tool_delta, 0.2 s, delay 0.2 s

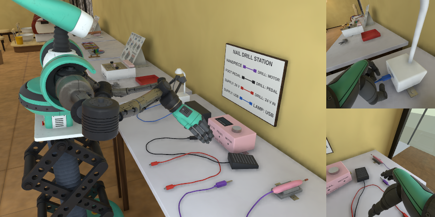R 128 512 919, 29 91 31, 74 0 -68, 96, tips 15 -12 123, 21 106 124, 4 106 125, -13 107 122, -28 104 102. L 38 658 1551, 39 90 18, 38 2 -93, 13, tips 17 -27 107, 17 -68 108, 7 -43 74, -10 -41 65, -22 -39 59. Base. Camera 686, -1 41 91, 100 1 0

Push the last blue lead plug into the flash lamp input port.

R500500500 L501500497500500500492t501495500i501505500m500500500r500501500l500500500 B500500500
